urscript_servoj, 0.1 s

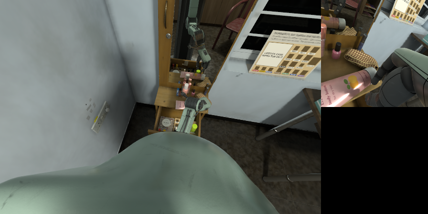R joints 8 6 103 -20 -73 42, 616 -127 209, 13 5 -99, 66 -75 5, 10, tips 20 36 148, 21 78 150, 8 52 89, -13 48 79. Torso joints 591. Base. Camera 95 17 1005, 50 13 -86, 25 -97 0
servoj([0.1461, 0.1006, 1.7940, -0.3513, -1.2784, 0.7329])
rq_move(232)
set_thumb([0.020, 0.036, 0.148])
set_index([0.021, 0.078, 0.150])
set_middle([0.008, 0.052, 0.089])
set_ring([-0.013, 0.048, 0.079])
set_torso([0.591])
set_base([0.000, 0.000, 0.0000])

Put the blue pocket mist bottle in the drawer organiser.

servoj([0.1835, 0.2190, 1.6791, -0.3399, -1.2718, 0.7659])
rq_move(229)
set_thumb([0.020, 0.034, 0.148])
set_index([0.021, 0.078, 0.149])
set_ring([-0.013, 0.048, 0.080])
set_base([0.000, 0.000, -0.0004])
